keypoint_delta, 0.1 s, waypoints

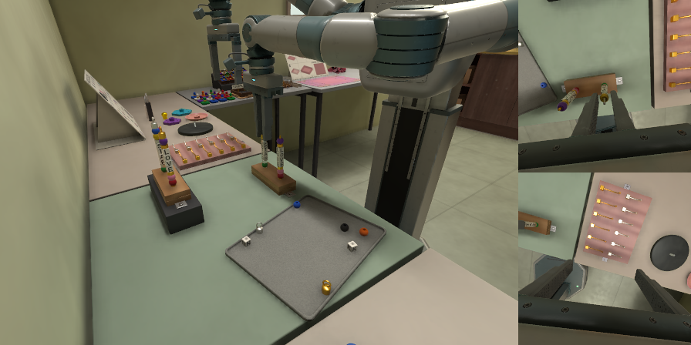R -117 146 967, 0 100 0, -62 0 78, 128. L 3 264 719, 0 100 0, -51 0 86, 26. Base. Camera 400, -2 47 88, 100 4 0

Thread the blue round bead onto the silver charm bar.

R500500500499501500499500500 L501466498500501499500501499 B500500500
